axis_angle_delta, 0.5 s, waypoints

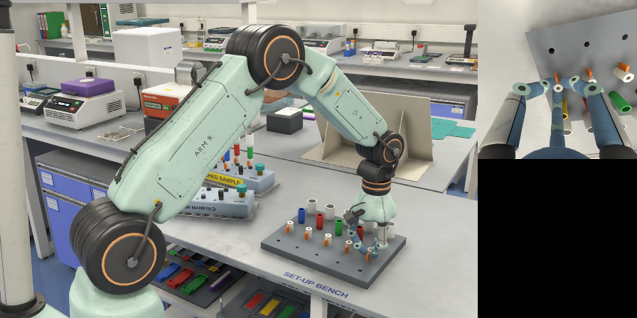R 494 -208 46, 1 0 -100, 68 74 1, 11, tips 0 -13 147, 12 7 147, -12 7 147. Base. Camera -403 -520 635, 74 56 -37, 59 -81 -4

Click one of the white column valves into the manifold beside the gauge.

position: 0.0 0.2 2.2; gripper: 0.0; thumb: 0.0 0.8 -0.4; index: -1.2 -0.7 -0.8; middle: 1.2 -0.7 -0.7
